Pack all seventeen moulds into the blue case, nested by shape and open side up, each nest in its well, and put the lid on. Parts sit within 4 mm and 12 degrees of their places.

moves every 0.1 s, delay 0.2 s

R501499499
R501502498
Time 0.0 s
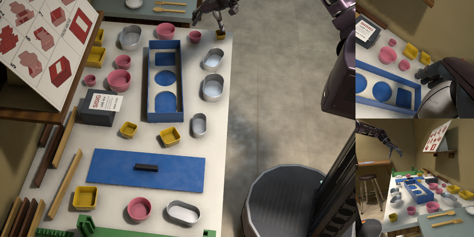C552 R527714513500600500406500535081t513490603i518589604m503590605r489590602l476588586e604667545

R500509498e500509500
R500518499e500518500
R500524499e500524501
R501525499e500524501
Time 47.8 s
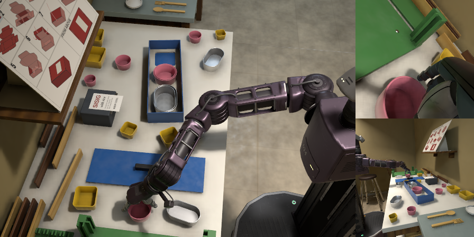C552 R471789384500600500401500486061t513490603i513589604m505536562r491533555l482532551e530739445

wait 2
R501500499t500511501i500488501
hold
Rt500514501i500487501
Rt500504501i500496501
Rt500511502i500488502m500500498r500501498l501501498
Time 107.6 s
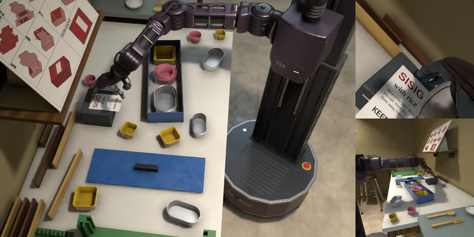C552 R436772481500600500400500502081t512486601i518594601m503594603r489594600l477591583e498725537

B552530500
B555531500
B557533500
B559533499
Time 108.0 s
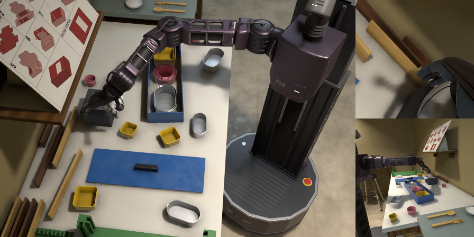C552 R433772455500600500400500502081t512486601i518594601m503594603r489594600l477591583e494725512

B559533499
B558533499
B555532500
R502498501 B552529500
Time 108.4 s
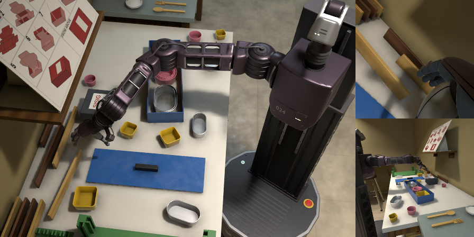C552 R428773427500600500400500503081t512486601i518594601m503594603r489594600l477591583e490725483

B546526500
B540522499
B533519499
B525514500
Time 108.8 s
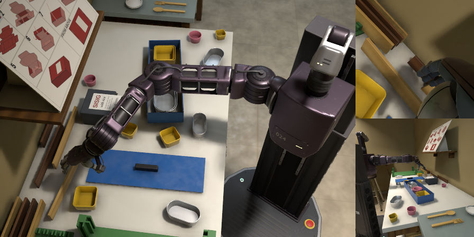C552 R424773403500600500400500503081t512486601i518594601m503594603r489594600l477591583e486725460

B516509500
B508504500
hold
hold
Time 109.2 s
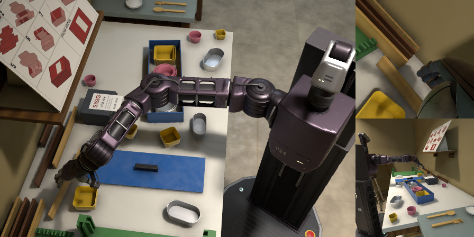C552 R423773394500600500400500503081t512486601i518594601m503594603r489594600l477591583e485725451

hold
hold
hold
hold
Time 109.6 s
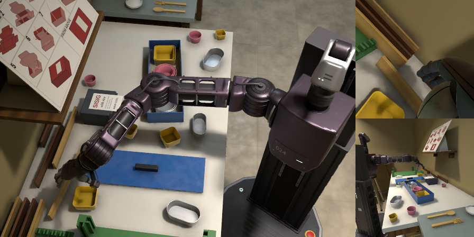C552 R423773395500600500400500503081t512486601i518594601m503594603r489594600l477591583e485725451

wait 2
Rt500500501i499499501m500490500r500497501
Rt500501502i497498502m500470495r500480501l500490505
Rt500503502i496496502m501449476r501450487l503462505
Rt500504502m502456464r502447465l506445485
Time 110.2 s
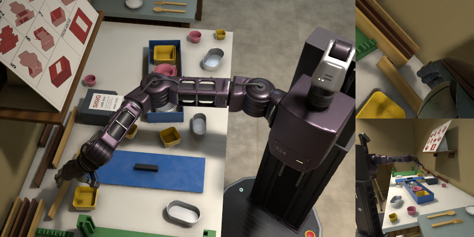C552 R423773395500600500400500503081t512485602i516593602m503581603r489587601l477589584e485725451

Ri498497501r502464459l505456464
Rm501493482r501489471l503481466
Rm500498492l501497483
hold
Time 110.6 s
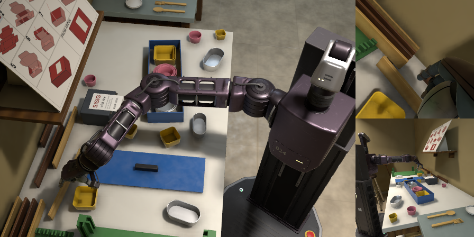C552 R423773395500600500400500503061t512489603i513589604m505537567r491533561l482533557e485725451

Rr500500498l500500498
hold
R502501500r500500498
R503505500l500500498
R505510499
